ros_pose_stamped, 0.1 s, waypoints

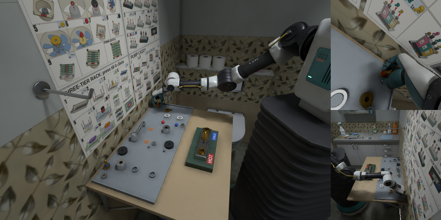R 532 -585 36, 1 0 -100, 87 -50 1, 19, tips 16 30 124, 24 64 125, 6 64 125, -10 40 61, -21 40 55. Base. Camera 622 399 638, -12 -83 -55, -99 16 -3
pose: {position: {x: 0.5316, y: -0.5849, z: 0.0364}, orientation: {x: 0.865, y: 0.501, z: 0.002, w: 0.003}}
gripper: {position: 0.0192}
thumb: {thumb_x: 0.0156, thumb_y: 0.0300, thumb_z: 0.1243}
index: {index_x: 0.0241, index_y: 0.0644, index_z: 0.1250}
middle: {middle_x: 0.0056, middle_y: 0.0640, middle_z: 0.1255}
ring: {ring_x: -0.0097, ring_y: 0.0401, ring_z: 0.0613}
little: {little_x: -0.0208, little_y: 0.0399, little_z: 0.0554}
base: {forward: 0.0000, left: 0.0000, turn_left: 0.000}

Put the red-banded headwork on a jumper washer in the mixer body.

pose: {position: {x: 0.5240, y: -0.5804, z: 0.0463}, orientation: {x: 0.869, y: 0.495, z: 0.003, w: 0.002}}
gripper: {position: 0.0052}
thumb: {thumb_x: 0.0166, thumb_y: 0.0471, thumb_z: 0.1188}
index: {index_x: 0.0226, index_y: 0.0565, index_z: 0.1227}
middle: {middle_x: 0.0056, middle_y: 0.0550, middle_z: 0.1218}
ring: {ring_x: -0.0098, ring_y: 0.0401, ring_z: 0.0593}
little: {little_x: -0.0208, little_y: 0.0399, little_z: 0.0535}
base: {forward: -0.0001, left: -0.0001, turn_left: 0.000}
